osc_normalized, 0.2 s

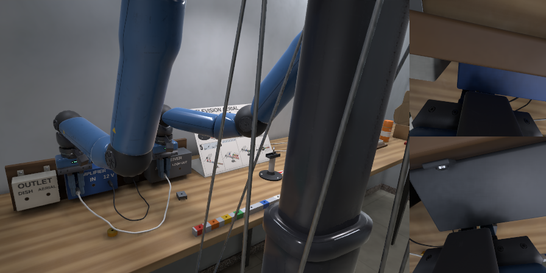R 480 80 912, -1 0 -100, 12 -99 0, 13. L 468 373 910, -1 0 -100, 11 -99 0, 13. Base. Camera -368 349 1333, 85 -44 -30, -45 -89 4

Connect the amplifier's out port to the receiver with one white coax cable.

[0.034, 0.007, 0.001, 0.000, 0.000, 0.000, 1.00, 0.038, 0.002, 0.001, 0.000, 0.000, 0.000, 1.00, 0.000, 0.000, 0.000]
